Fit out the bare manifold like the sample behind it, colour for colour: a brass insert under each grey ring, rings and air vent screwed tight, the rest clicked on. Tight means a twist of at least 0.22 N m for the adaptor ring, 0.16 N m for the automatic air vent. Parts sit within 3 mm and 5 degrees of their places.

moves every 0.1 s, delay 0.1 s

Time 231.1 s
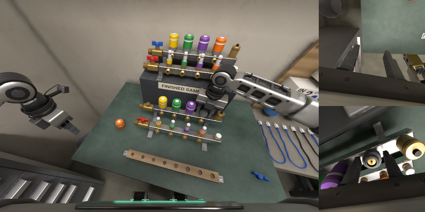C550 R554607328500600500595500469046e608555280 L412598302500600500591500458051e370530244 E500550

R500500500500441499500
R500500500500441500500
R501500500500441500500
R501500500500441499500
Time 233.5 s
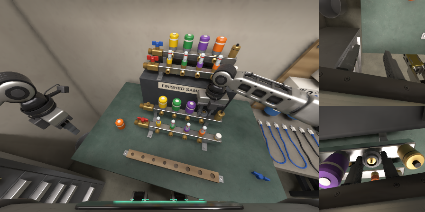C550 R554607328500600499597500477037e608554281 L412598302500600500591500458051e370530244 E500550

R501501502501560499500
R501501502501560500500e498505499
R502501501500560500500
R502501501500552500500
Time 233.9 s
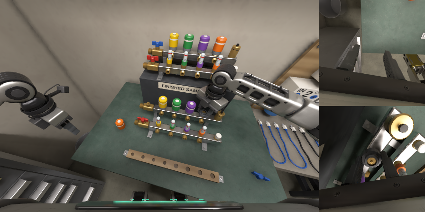C550 R554607328500600500543500409037e607558280 L412598302500600500591500458051e370530244 E500550

R502500501500530500500
hold
hold
R502500501500500499510
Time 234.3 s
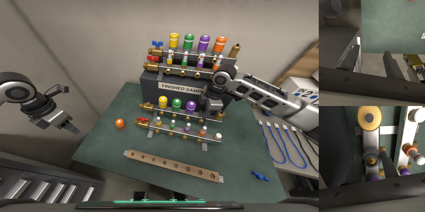C550 R554607328500600500495500400037e607559279 L412598302500600500591500458051e370530244 E500550

R502500501500500499509
R501500500500499500500
R500500500500482500500
R500500500500458500500
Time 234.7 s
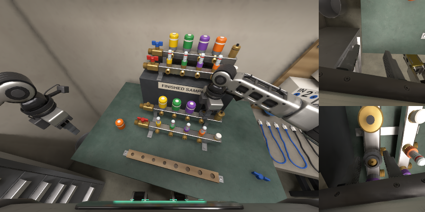C550 R554607328500600500495500400046e607559279 L412598302500600500591500458051e370530244 E500550

R500500500500444500500
R500500499500441500500e503490502
R500500500500441500500
R500500500500441500500
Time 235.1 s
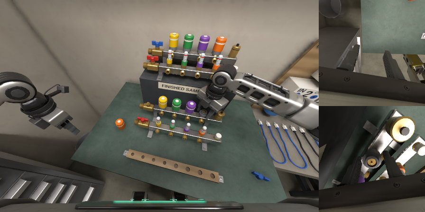C550 R554607328500600500564500423046e608557280 L412598302500600500591500458051e370530244 E500550

R500500500500440500500
R500500500500440499500
R500500500500441499500
R500500500499441500500e502491503
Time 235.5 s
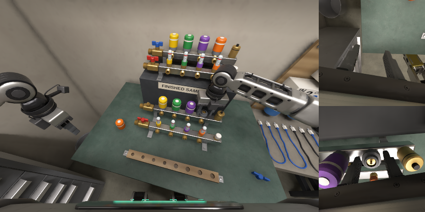C550 R554608328500600500600500502046e609554281 L412598302500600500591500458051e370530244 E500550

R500500500499441500500
R500500500500441500500
R500500500500440500500
R500500500500440500500
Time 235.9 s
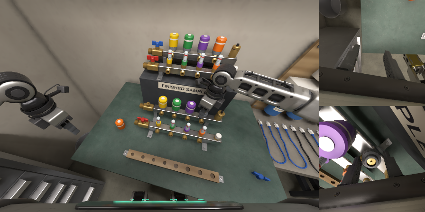C550 R554607328500600500561500579046e609551282 L412598302500600500591500458051e370530244 E500550

R500500500500441500500
R500500500500442500460
R500500500500459500460e501495501
R500500501501482500490
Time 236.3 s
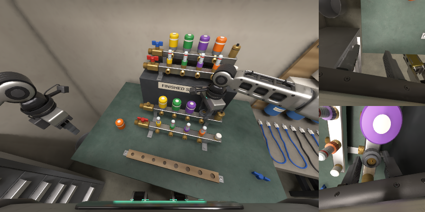C550 R554607328500600500477500597038e609549282 L412598302500600500591500458051e370530244 E500550

R500500500501496500490
R500500500500501500490
R500500500500518500500
R500500500501542500500
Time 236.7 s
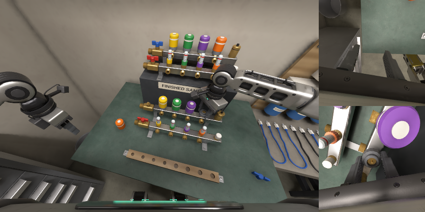C550 R554607328500600500462500592038e610548282 L412598302500600500591500458051e370530244 E500550

R500500501500556500500
R500500501500559500500e500503499
R500500501501559500500
R500500501501559500500
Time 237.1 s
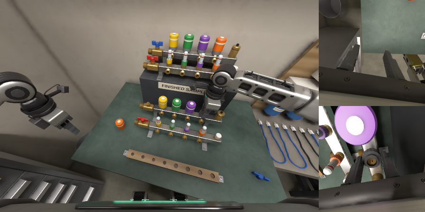C550 R554607328500600500534500594038e609550282 L412598302500600500591500458051e370530244 E500550

R500500501501560500500
R500500501501560500500
R500500501501559500500e499504499
R501500501501559500500
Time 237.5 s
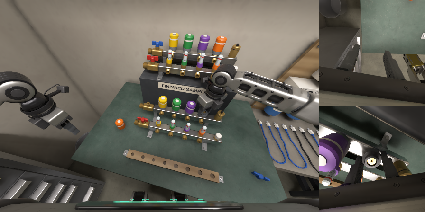C550 R554607328500600500595500532038e609553281 L412598302500600500591500458051e370530244 E500550

R501500502501560500500
R501500502500560500500
R501500502500560500500
R501500501501560499500e498505499
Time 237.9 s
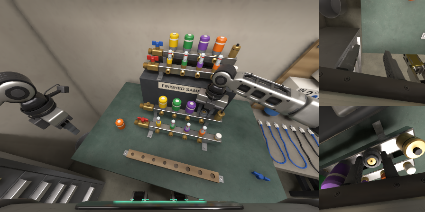C550 R554607328500600499584500446038e608556280 L412598302500600500591500458051e370530244 E500550

R501500501501559499500
R501500501500558500500
R502500501500542500500
R502500501500518500500
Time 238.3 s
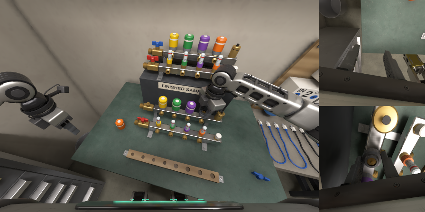C550 R554608328500600500511500401038e607559280 L412598302500600500591500458051e370530244 E500550

hold
hold
R502500501500500499510
R502500501500500499509
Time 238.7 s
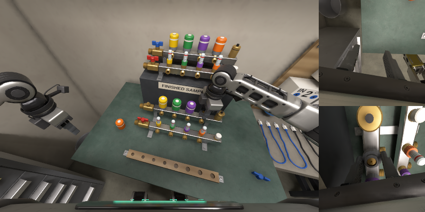C550 R554608328500600500495500400038e607560279 L412598302500600500591500458051e370530244 E500550

hold
hold
R499500499500492500500
R499500500500470500500
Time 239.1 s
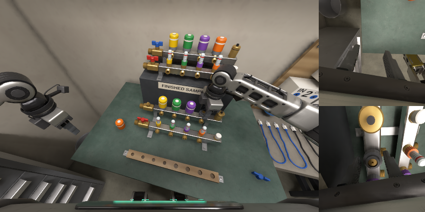C550 R554608328500600500495500400047e607560279 L412598302500600500591500458051e370530244 E500550

R500500500500450500500
R500500500500442500500e504489502
R500500500500441500500
R500499500500441500500
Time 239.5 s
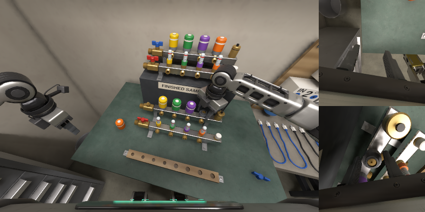C550 R554608328500600500555500417047e608557280 L412598302500600500591500458051e370530244 E500550

R500500500499441500500
R500500500500441499500
R500500500500440500500
R500500499500440500500
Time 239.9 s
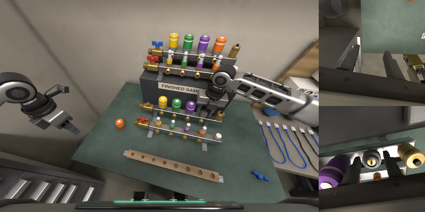C550 R554608328500600500600500490047e608554281 L412598302500600500591500458051e370530244 E500550

R500500500500441500500e502492502
R500500500500441499500
R501500500500441499500
R500500500500441500500
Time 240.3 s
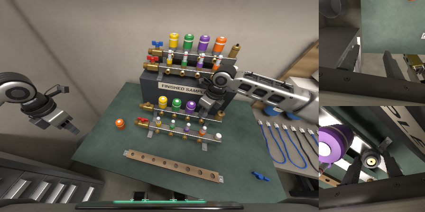C550 R554608328500600500569500572047e609551281 L412598302500600500591500458051e370530244 E500550

R500500500500441500500
R500500500500440500500
R500500500500448499460e500493503
R500500500500471499460
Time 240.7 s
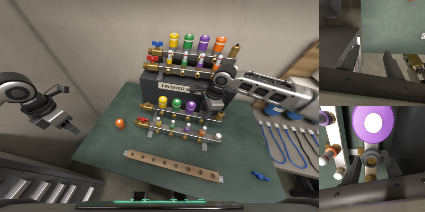C550 R554608328500600500487500599047e610549282 L412598302500600500591500458051e370530244 E500550

R500499500500491500490
R500499500500498500490
R500500500500507500490
R500500500500530500500
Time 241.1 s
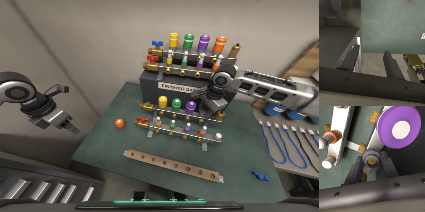C550 R554608328500600500461500592037e610548282 L412598302500600500591500458051e370530244 E500550

R500500500500551500500
R500500501500558500500
R500500501500559501500
R500500501500560501500e500502499
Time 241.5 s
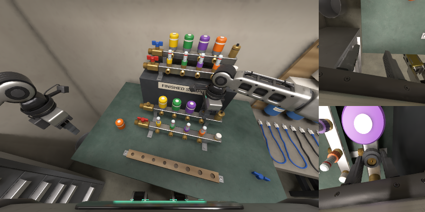C550 R554608328501600500524500597037e609550282 L412598302500600500591500458051e370530244 E500550

R500500501500560500500
R500500501500559500500
R500500502501559500500
R500500502501560500500
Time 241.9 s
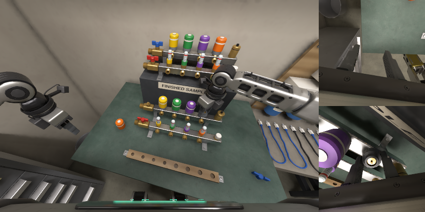C550 R554608328500600499591500542037e609552281 L412598302500600500591500458051e370530244 E500550

R501500502501560500500
R501500502501560500500
R501500502501560500500e500504498
R501500502501559500500
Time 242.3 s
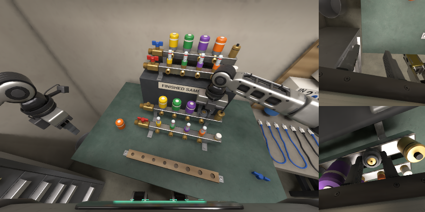C550 R554608328500600499590500455037e608556281 L412598302500600500591500458051e370530244 E500550

R501500502501559500500
R502500502501560500500
R502500501501553500500
R502500501501530499500
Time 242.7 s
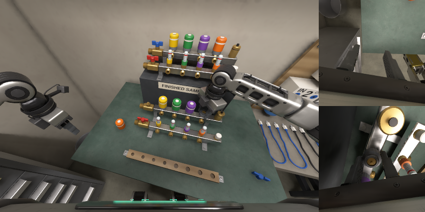C550 R554608328500600499521499402037e607558280 L412598302500600500591500458051e370530244 E500550

hold
hold
R502500501501500500510
hold
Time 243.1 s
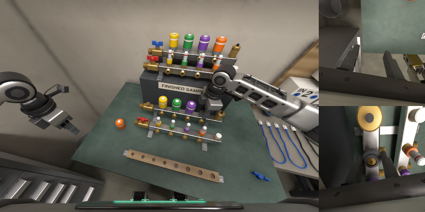C550 R554608328500600499495499400037e607560280 L412598302500600500591500458051e370530244 E500550

hold
R500500500500482499500
R500500500500458499500e502491503
R500499500500444500500
